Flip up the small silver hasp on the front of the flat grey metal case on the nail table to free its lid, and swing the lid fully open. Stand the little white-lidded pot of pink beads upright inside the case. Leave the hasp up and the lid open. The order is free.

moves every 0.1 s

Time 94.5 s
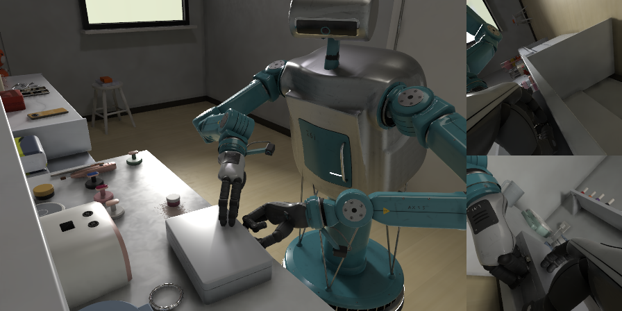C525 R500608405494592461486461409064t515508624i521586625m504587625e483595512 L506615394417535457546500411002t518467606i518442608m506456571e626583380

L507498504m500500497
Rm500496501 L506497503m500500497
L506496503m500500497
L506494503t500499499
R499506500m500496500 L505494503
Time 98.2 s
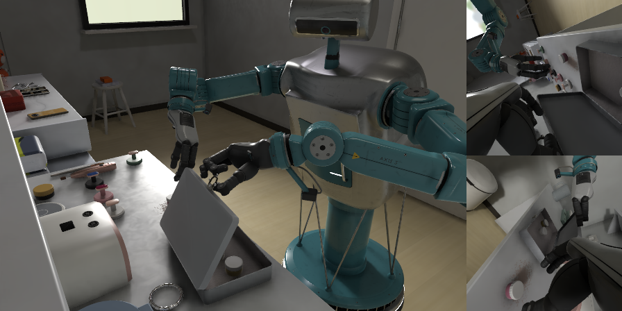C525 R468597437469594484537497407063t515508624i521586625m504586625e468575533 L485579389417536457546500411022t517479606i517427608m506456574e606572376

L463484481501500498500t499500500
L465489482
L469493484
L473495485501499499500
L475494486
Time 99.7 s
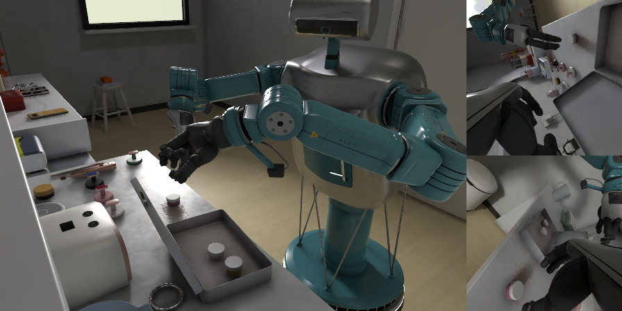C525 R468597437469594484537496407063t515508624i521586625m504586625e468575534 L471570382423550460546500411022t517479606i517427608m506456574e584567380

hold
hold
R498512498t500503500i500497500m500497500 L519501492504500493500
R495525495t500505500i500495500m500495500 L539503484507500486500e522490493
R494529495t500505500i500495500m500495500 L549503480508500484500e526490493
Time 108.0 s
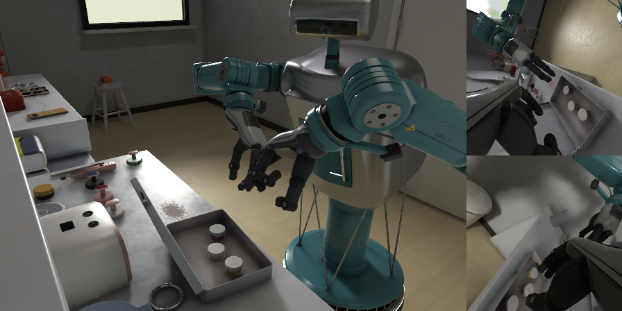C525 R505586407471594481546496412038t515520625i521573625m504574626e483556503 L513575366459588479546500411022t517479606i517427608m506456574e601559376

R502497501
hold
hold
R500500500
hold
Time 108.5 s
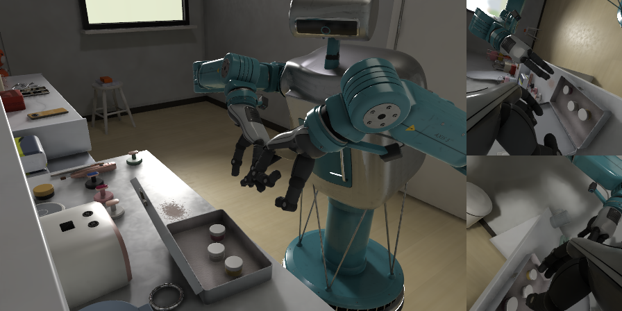C525 R505585407471594481547496412038t515520625i521573625m504574626e484555503 L513575366459588479546500411022t517479606i517427608m506456574e601559376

hold
hold
hold
hold
hold
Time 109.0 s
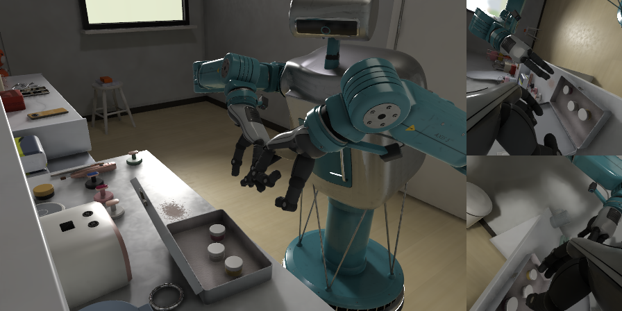C525 R505585407471594481547496412038t515520625i521573625m504574626e484555503 L513575366459588479546500411022t517479606i517427608m506456574e601559376

done
